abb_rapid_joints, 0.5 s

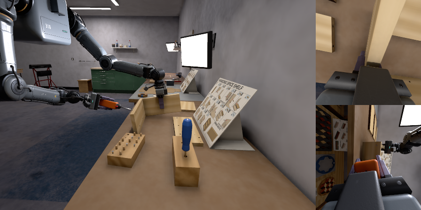R joints 2 16 -90 92 65 -13 -83, 316 59 957, 90 34 -28, 21 22 95, 46. L joints 37 -3 -16 49 -24 -76 36, 633 112 934, 15 0 -99, -5 -100 0, 22. Torso joints 612. Base. Camera 596 -861 1227, 1 96 -28, 100 0 2
T_ROB_R: MoveAbsJ [2.1,15.9,-89.8,91.6,65.4,-12.5,-83.0], vmax, fine, tool0;
T_ROB_R: g_MoveTo 46.0;
T_ROB_L: MoveAbsJ [37.4,-2.5,-16.1,48.5,-24.3,-75.8,36.2], vmax, fine, tool0;
T_ROB_L: g_MoveTo 22.0;
Set_torso [612.2];
Set_base [0.0,0.0,0.0];

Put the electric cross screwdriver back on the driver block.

T_ROB_R: MoveAbsJ [-1.0,25.2,-84.0,110.3,64.6,-23.7,-73.7], vmax, fine, tool0;
T_ROB_R: g_MoveTo 36.1;
T_ROB_L: MoveAbsJ [36.7,-2.2,-16.4,49.6,-24.3,-75.1,36.4], vmax, fine, tool0;
T_ROB_L: g_MoveTo 0.1;
Set_base [0.1,-0.1,0.0];
